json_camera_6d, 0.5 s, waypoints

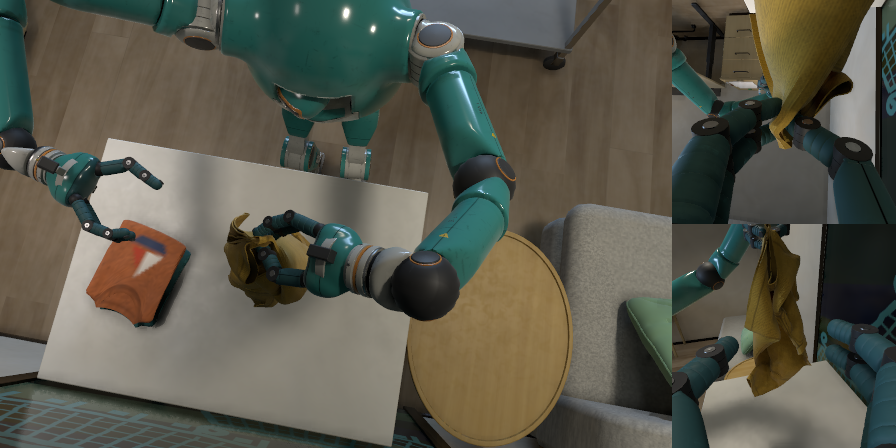R -314 -25 757, 90 42 -8, -43 88 -21, 73, tips 0 -47 147, 12 43 147, -12 43 147. L -94 25 643, -81 -18 56, -33 92 -19, 0, tips 0 6 147, 12 -8 147, -12 -8 147. Base. Camera 1179, -1 -21 -98
{"right": {"position": [-0.314, -0.025, 0.757], "rotation": [0.017, -0.224, -0.975, -0.426, 0.880, -0.209], "gripper": 0.073, "thumb": [0.000, -0.047, 0.147], "index": [0.012, 0.043, 0.147], "middle": [-0.012, 0.043, 0.147]}, "left": {"position": [-0.094, 0.025, 0.643], "rotation": [0.489, 0.337, 0.804, -0.332, 0.925, -0.186], "gripper": 0.000, "thumb": [0.000, 0.006, 0.147], "index": [0.012, -0.008, 0.147], "middle": [-0.012, -0.008, 0.147]}, "base": [0.000, 0.000, 0.000]}

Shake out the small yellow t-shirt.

{"right": {"position": [-0.307, -0.023, 0.745], "rotation": [-0.001, -0.232, -0.973, -0.426, 0.880, -0.210], "gripper": 0.080, "thumb": [0.000, -0.050, 0.146], "index": [0.012, 0.048, 0.147], "middle": [-0.012, 0.048, 0.147]}, "left": {"position": [-0.094, 0.025, 0.643], "rotation": [0.489, 0.337, 0.805, -0.331, 0.925, -0.186], "gripper": 0.000, "thumb": [0.000, -0.028, 0.122], "index": [0.012, 0.019, 0.132], "middle": [-0.012, 0.019, 0.132]}, "base": [0.000, 0.000, 0.000]}
